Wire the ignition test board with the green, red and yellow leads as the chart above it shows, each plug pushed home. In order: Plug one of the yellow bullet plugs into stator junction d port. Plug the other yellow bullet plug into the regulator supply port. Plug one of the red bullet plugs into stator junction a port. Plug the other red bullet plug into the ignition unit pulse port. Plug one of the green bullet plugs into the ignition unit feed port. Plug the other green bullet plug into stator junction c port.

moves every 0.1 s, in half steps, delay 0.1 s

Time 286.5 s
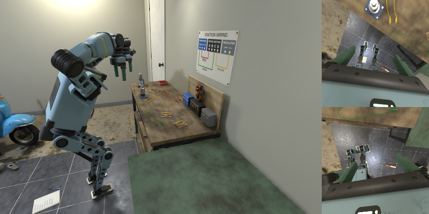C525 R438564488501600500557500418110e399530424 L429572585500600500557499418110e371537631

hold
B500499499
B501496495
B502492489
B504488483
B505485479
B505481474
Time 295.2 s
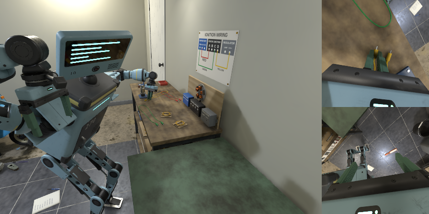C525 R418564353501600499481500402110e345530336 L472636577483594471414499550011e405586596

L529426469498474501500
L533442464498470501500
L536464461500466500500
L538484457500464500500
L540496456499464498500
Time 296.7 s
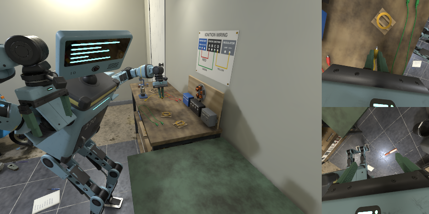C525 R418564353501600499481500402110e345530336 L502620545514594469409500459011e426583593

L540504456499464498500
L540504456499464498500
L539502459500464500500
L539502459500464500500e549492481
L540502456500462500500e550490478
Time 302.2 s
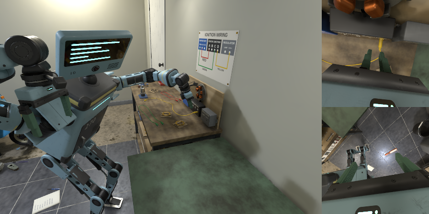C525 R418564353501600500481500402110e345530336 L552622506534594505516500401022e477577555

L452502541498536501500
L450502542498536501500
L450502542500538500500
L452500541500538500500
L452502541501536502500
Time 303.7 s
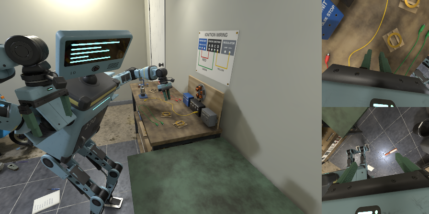C525 R418564353501600500481500402110e345530336 L512622540522594473423500436022e433583591

L451502544500538500500
L451500544501538502500
L452500541501536502500e462506509
L452502541500536500500e462508509
L452502541500536500500e463506506
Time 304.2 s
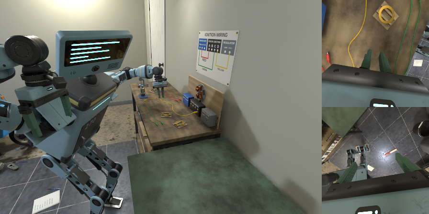C525 R418564353501600500481500402110e345530336 L498623552511594468406500466022e420583594

L452500541500536500500e467506506
L450502542501536502500
L451502544500536500500
L451502544500538500500
L452500541501538502500
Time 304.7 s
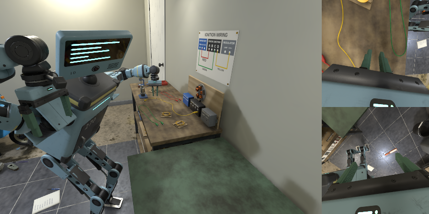C525 R418564353501600499481500402110e345530336 L485623563500594465400500499022e410585596

L452500541501536502500
L452502541500536500500
L450506542500536500500
L452510541500536500500
L455514539500534500500
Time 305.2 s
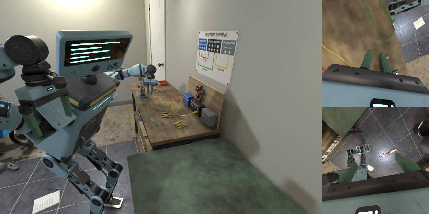C525 R418564353501600500481500402110e345530336 L471624575488594467406500533022e402585596

L458516536500532500500e471486497
L467516527501524502500e478480498
L478512518501516502500e490484498
L491506509500508500500
hold
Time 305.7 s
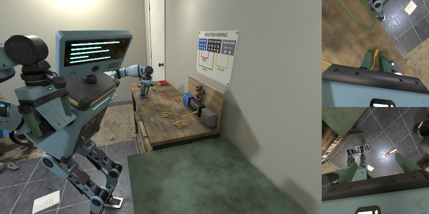C525 R418564353501600499481500402110e345530336 L462627583480594471417500556022e396582595

hold
hold
L499520503502504499500
L498540505502510499500
L497552506500512500500
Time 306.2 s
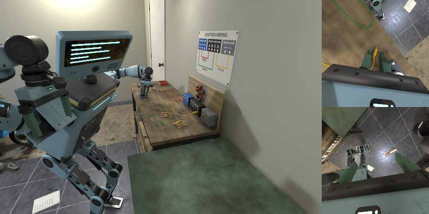C525 R418564353501600499481500402110e345530336 L461631584480594473419500559022e396582595

L498554505500510500500
L497550504502506499500
L499540503
L500522500
hold
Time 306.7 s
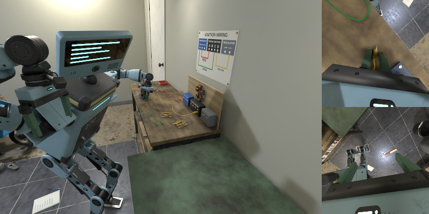C525 R418564353501600499481500402110e345530336 L461643585478594474423499564022e397582595

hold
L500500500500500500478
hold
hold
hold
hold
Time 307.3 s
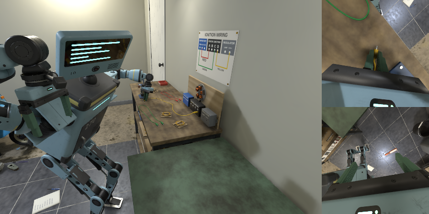C525 R418564353501600499481500402110e345530336 L461643585478594474423500564011e397582595

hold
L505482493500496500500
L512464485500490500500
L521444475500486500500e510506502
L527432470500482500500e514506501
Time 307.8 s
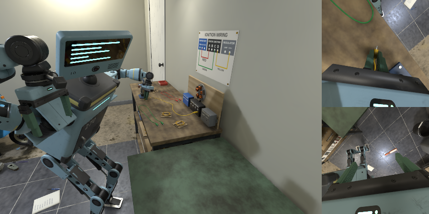C525 R418564353501600499481500402110e345530336 L463638583480594474420499560012e397581595

L528426467500480500500e519500501
L529428464498478501500e526502502
L538434460498474501500
L547450457500468500500
L554474453500466500500
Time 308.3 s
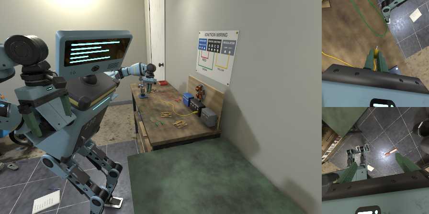C525 R418564353501600499481500402110e345530336 L471619573486594470409500541011e403582596

L558492451499464498500
L561500452497462499500
L561502452500462500500
L561502452500464500500
L560504450500464500500
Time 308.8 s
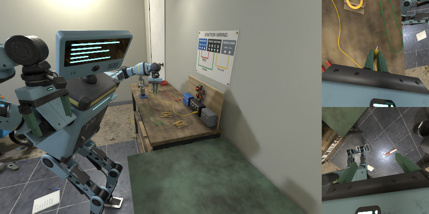C525 R418564353501600499481500402110e345530336 L487617560497594467400499508011e415582595

L561504452499464498500
L561502452499464498500
L559502453500462500500
L559502453500462500500
L561502452500464500500
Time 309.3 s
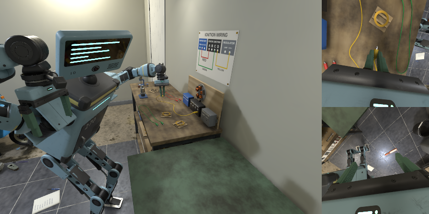C525 R418564353501600499481500402110e345530336 L504618547508594468404499473011e428582593

L561502452499464498500
L557502450501462497500
L553502447502462499500e552498479
L552502443500464500500
L549502443500464500500
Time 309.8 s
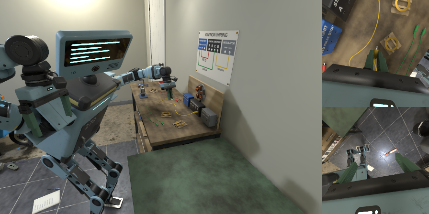C525 R418564353501600499481500402110e345530336 L519619533519594473418500442011e443583587

L545504440500464500500
L542504437499464498500
L538504435499462498500
L538504435500462500500
L540504434500464500500e559492449
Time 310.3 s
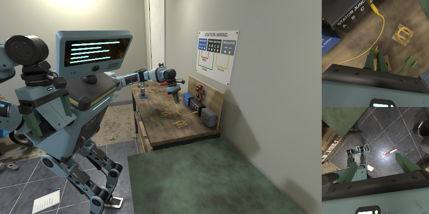C525 R418564353501600499481500402110e345530336 L531620516528594481443500418011e458583578

L539506432500464500500
L537504433500464500500
L537504433500462500500
L538504435499462498500
L538504435501464497500
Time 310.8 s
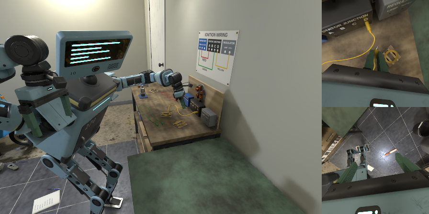C525 R418564353501600499481500402110e345530336 L541621498532594491474500403011e473582562

L538504435502464499500
L539504432500464500500
L539504432500464500500
L538506435499464498500e530490412
L539510441499466498500
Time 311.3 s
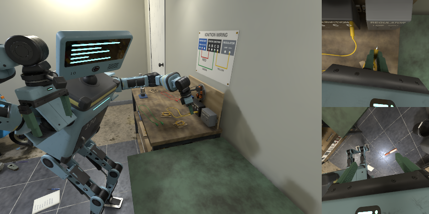C525 R418564353501600499481499402110e345530336 L552623480533594503508500400011e485582539

L541514449499472498500
L540528468500480500500
L540536486502488499500
L534538500
L525534505
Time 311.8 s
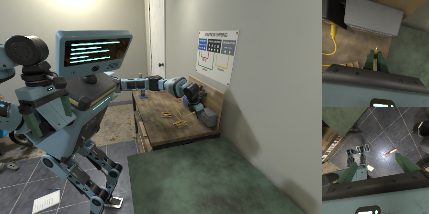C525 R418564353501600499481500402110e345530336 L562629470532594510528501404011e489583519

L515518503499500498500
L505506502
hold
hold
L509500504
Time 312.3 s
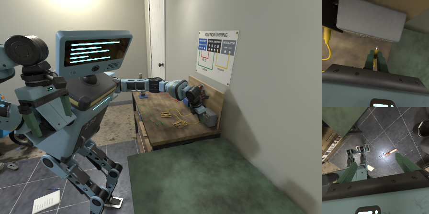C525 R418564353501600499481500402110e345530336 L565632471533594510528500404011e489585516

L517500507
L519500506
L516500505
L515500503
L517502507
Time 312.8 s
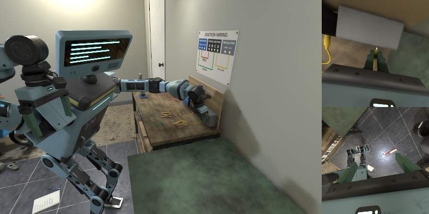C525 R418564353501600499481500402110e345530336 L569632472532594510528500404011e490585513

L519502506
L522502507
L522502507
L514502504
L506502503
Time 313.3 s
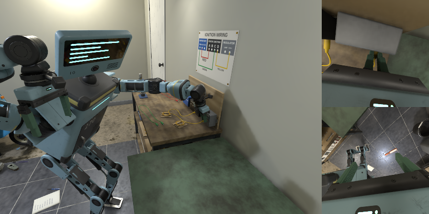C525 R417564353501600499481500402110e345530336 L571632473531595510528500404011e489584509

L501502502
L500502500
hold
hold
L500502500500500500511
hold
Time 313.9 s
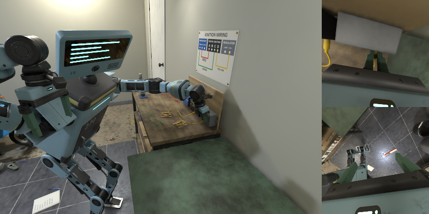C525 R418564353501600499481500402110e345530336 L571632473532594510528500404011e490585511

hold
hold
L493488499
L485470497
L475456509500504500500e498474539
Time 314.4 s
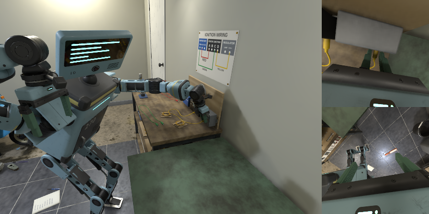C525 R418564353501600499481500402110e345530336 L570632473532594510528500404022e490585512

L464452530500512500500
L460464562500520500500
L461484584498528501500
L465498596498530501500
L465500597501532502500
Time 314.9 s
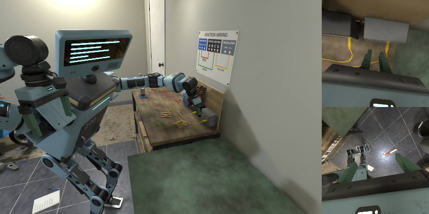C525 R418564353501600500481500402110e345530336 L561622484534594505515500401022e487581533

L464502598501532502500e453502604
L464500598500532500500
L464500598500530500500
L465500597501530502500
L465502597501532502500
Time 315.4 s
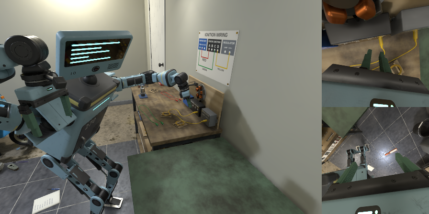C525 R418564353501600500481500402110e345530336 L552622510534594495485500401022e474583561

L465500597500532500500
L464498598498532501500
L464500598501530502500e438498551
L465500597500530500500e442494544
L465502597500532500500
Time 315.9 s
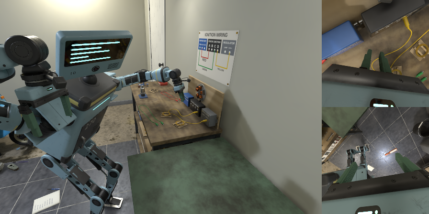C525 R418564354501600500481500402110e345530336 L542622537531594485457500410022e457584578

L465502600501532502500
L466498599500532500500
L466502599500532500500
L468502598500532500500
L481510589501532502500
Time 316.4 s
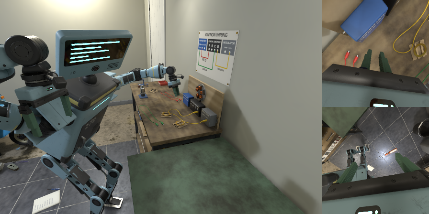C525 R418564353501600500481500402110e345530336 L533622564525594477432500426022e444584587

L504518572502532499500
L521524548502526499500
L525524525501518502500
L521516509501510502500
hold
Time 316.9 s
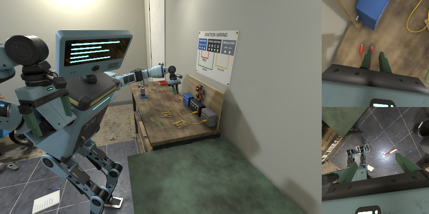C525 R418564353501600499481500402110e345530336 L533627581518594471416499446022e448585584

hold
L500500500
hold
L501512502
L500532504
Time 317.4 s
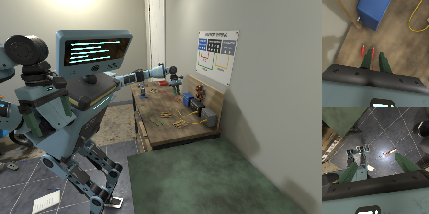C525 R418564353501600499481500402110e345530336 L535628581517594471415499447022e450585583

L499548507499498498500
L500556509e493506504
L501552506
L501540502502498499500
L500528500502498499478
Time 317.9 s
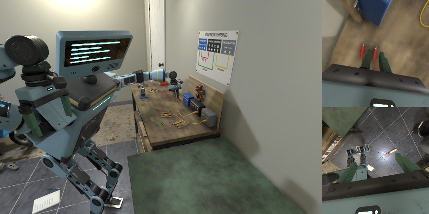C525 R418564353501600499481500402110e345530336 L535640583519594471416500446022e449587584

L501514502
L500504500
hold
hold
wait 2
L491484491500498500500
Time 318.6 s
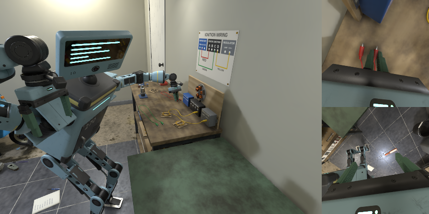C525 R418564353501600499481500402110e345530336 L535643583519594472416501445011e449588584

L482464483500494500500
L473440474500488500500
L466430466498484501500
L472434456500478500500
L482446449500472500500
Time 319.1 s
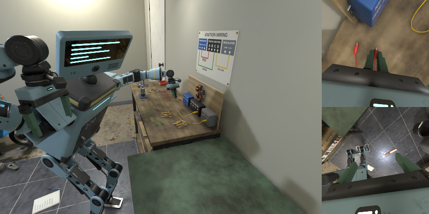C525 R418564353501600499481500402110e345530336 L529632577522594474421501439011e441585588

L498468445498468501500
L511490444498464501500
L518500443500462500500
L518502445500462500500
L518502445498464501500
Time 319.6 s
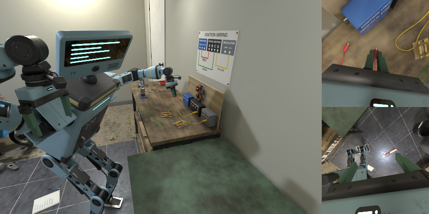C525 R418564353501600499481500402110e345530336 L529625563529594482444501417011e439584589

L517502446498464501500
L518502445500462500500
L518502445500462500500
L518502443500462500500e540498477
L517502446500462500500e540492477
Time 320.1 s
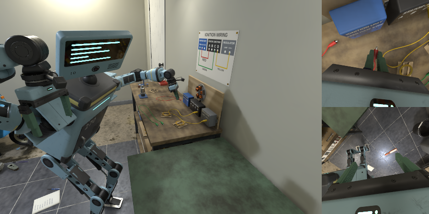C525 R418564353501600499481500402110e345530336 L534625548533594492475500403011e448585585

L516504444500462500500e542494473
L517502446500462500500e548506466
L520498444499462498500e551504460
L522506448500464500500e550500458
L529518460500470500500
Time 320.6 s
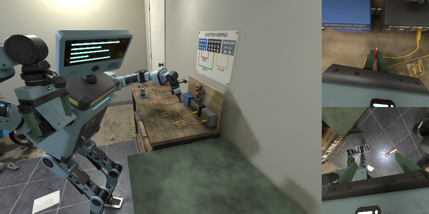C525 R418564353501600499481500402110e345530336 L539626533534594504511500401011e460585576

L535526477500478500500
L537528494500488500500
L533526503
L518516504499498498500
hold
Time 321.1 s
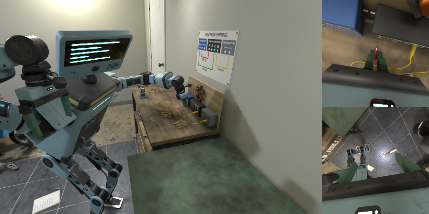C525 R418564353501600499481500402110e345530336 L548632527532594510528501404011e469587567

L500500500
hold
L503500501
L510500502
L518498504
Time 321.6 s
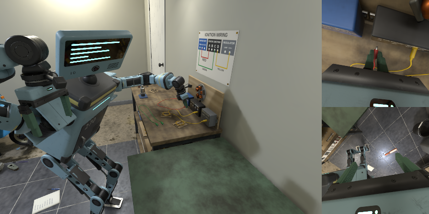C525 R418564353501600499481500402110e345530336 L549633528533594510529500404011e469587567

L519498506
L516498505
L515498503
L516500505
L519500506
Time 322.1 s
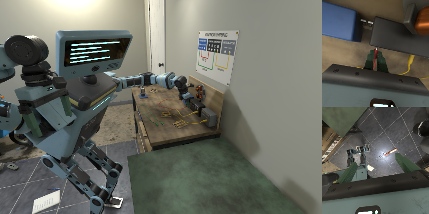C525 R418564353501600499481500402110e345530336 L553632529532594510528500404011e471587565

L521500505
L519500506
hold
L505500502
L499500498
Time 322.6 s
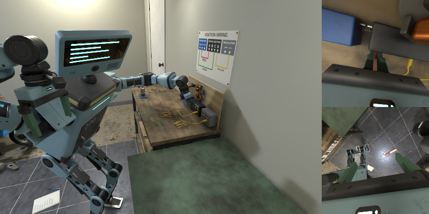C525 R418564353501600499481500402110e345530336 L554632529531595510528501404011e472587563

L497500499
hold
hold
L499500498500500500511
L499496498
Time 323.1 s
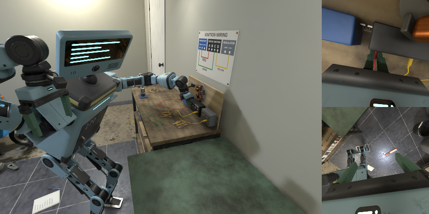C525 R418564353501600499481500402110e345530336 L554632529533594510528500404011e471587564

L492482497
L482464500500502500500
L471454513500508500500e479480525
L461454534501516502500e466480538
L460472557500524500500e450490551
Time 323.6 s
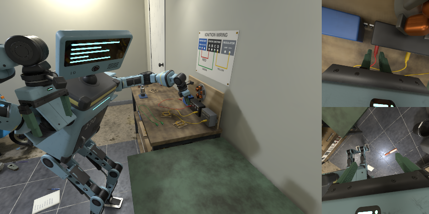C525 R418564353501600499481500402110e345530336 L551626530533594509526500403022e469585567

L461494575500530500500e438500558
L463498585500534500500e432500556
L463502588501536502500e432498552
L462500586500534500500
L462498586498534501500
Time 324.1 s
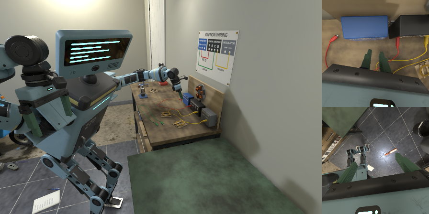C525 R418564353501600500481500402110e345530336 L540622549534594500498501400022e453583581

L464498587500534500500
L466502586501534502500
L475504581501534502500
L489506574500536500500
L516512564500536500500
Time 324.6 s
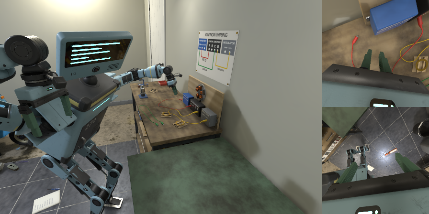C525 R418564353501600499481500402110e345531336 L531622572532594489467500406022e439584589

L540518554500534500500
L555520541502530499500
L557518531502524499500
L544514520503518501500
L531510511503512501500
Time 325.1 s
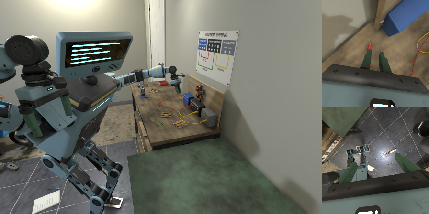C525 R418564353501600499481500402110e345531336 L541627586528594479441500419022e450585583

L516504505502506499500
hold
L501500502
hold
hold
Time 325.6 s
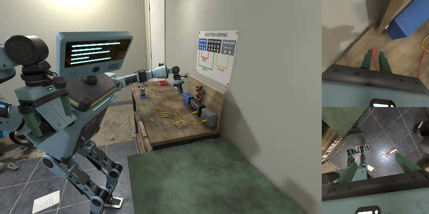C525 R418564353501600499481500402110e345531336 L545628587527594479436500423022e456585579

L498522501
L497544504e495510503
L498554505498498501500e496512500
L499554503e500510500
L500550500e497512499
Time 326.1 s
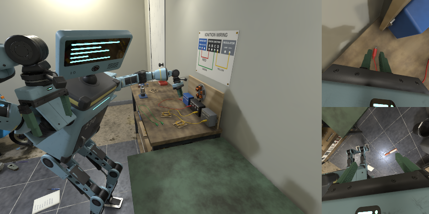C525 R418564353501600499481500402110e345530336 L544637588526594478437500422022e456587579

L500536500500500500478e499514498
L500520500
hold
hold
hold
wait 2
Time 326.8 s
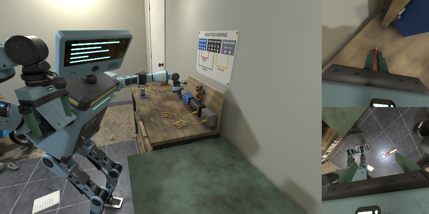C525 R418564353501600499481500402110e345530336 L544643588526594478437500422011e456590579

L485488492500498500500
L469472485500496500500
L453456480500494500500
L446448474500492500500
L442442472500490500500
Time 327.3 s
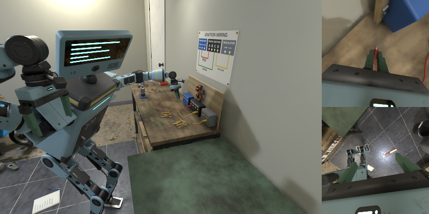C525 R418564353501600499481500402110e345530336 L537637585527594480440501420011e448587584

L445444468498488501500
L459456461498480501500
L477470456498472501500
L495484455498468501500
L508496455500466500500
